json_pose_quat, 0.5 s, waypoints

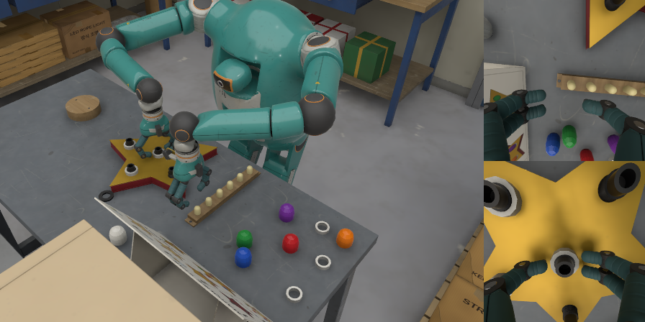R 406 -85 37, 0 0 -100, -94 35 0, 45, tips 0 -31 130, 12 30 131, -12 31 131. L 507 176 96, -1 1 -100, -100 -5 1, 48, tips 0 33 129, 12 -32 131, -12 -32 130. Base. Camera 1048 808 948, -57 -49 -66, -66 75 1
{"right": {"position": [0.406, -0.085, 0.037], "rotation": [0.001, 0.569, -0.822, -0.001], "gripper": 0.045, "thumb": [0.000, -0.031, 0.130], "index": [0.012, 0.030, 0.131], "middle": [-0.012, 0.031, 0.131]}, "left": {"position": [0.507, 0.176, 0.096], "rotation": [0.002, 0.724, -0.690, -0.006], "gripper": 0.048, "thumb": [0.000, 0.033, 0.129], "index": [0.012, -0.032, 0.131], "middle": [-0.012, -0.032, 0.130]}, "base": [0.000, 0.000, 0.000]}

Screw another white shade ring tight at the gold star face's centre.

{"right": {"position": [0.406, -0.086, 0.037], "rotation": [-0.001, 0.914, -0.405, -0.002], "gripper": 0.041, "thumb": [0.000, -0.030, 0.130], "index": [0.012, 0.026, 0.131], "middle": [-0.012, 0.026, 0.131]}, "left": {"index": [0.012, -0.033, 0.131], "middle": [-0.012, -0.033, 0.131]}}
